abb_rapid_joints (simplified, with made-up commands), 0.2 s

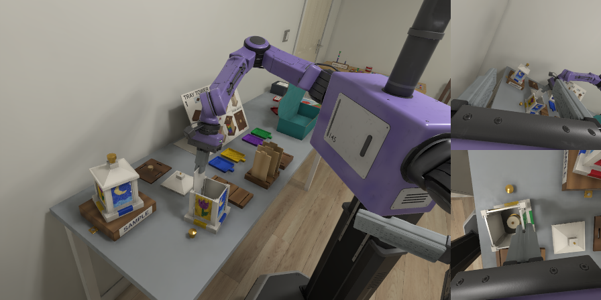R joints 109 51 61 114 -67 -68 -156, 488 -153 189, 15 20 -97, 81 -58 0, 3. L joints 135 119 72 117 122 70 -47, 424 392 477, 65 -74 -13, -66 -65 38, 94. Torso joints 820. Base. Camera 597 514 694, -22 -81 -53, -97 20 11
T_ROB_R: MoveAbsJ [109.0,50.6,61.0,113.6,-67.1,-68.3,-155.9], v10, fine, tool0;
T_ROB_R: g_MoveTo 2.8;
T_ROB_L: MoveAbsJ [134.5,119.2,72.3,117.3,122.2,70.4,-47.1], v10, fine, tool0;
T_ROB_L: g_MoveTo 94.0;
Set_torso [820.2];
Set_base [0.0,0.0,0.0];

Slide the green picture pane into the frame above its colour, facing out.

T_ROB_R: MoveAbsJ [103.4,50.3,60.2,112.5,-74.0,-63.2,-156.4], v200, fine, tool0;
T_ROB_R: g_MoveTo 0.0;
T_ROB_L: MoveAbsJ [134.5,119.2,72.3,117.3,122.2,70.5,-47.1], v10, fine, tool0;
Set_base [0.3,0.0,0.0];
